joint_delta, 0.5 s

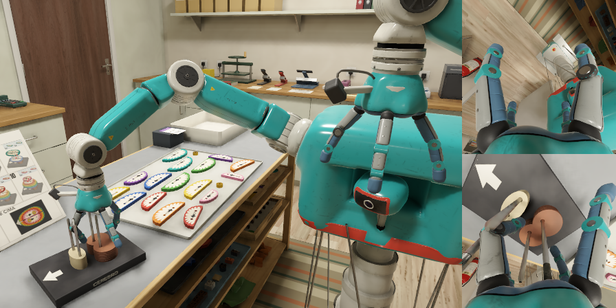R joints -53 135 16 73 -37 60 -3, 412 -612 85, 0 0 -100, -96 27 0, 60, tips 0 -37 123, 94 0 111, 0 37 123, -95 0 110. L joints 125 21 -62 58 -68 114 -17, 418 -19 377, 0 0 -100, 0 -100 0, 126, tips 0 73 123, 73 0 123, 0 -73 123, -73 0 123. Torso joints 335. Base. Camera 895 -16 550, -84 -41 -35, -44 90 1

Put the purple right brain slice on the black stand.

R580491474494483561507499t500501500i503500497m500500500r498500498 B500500500
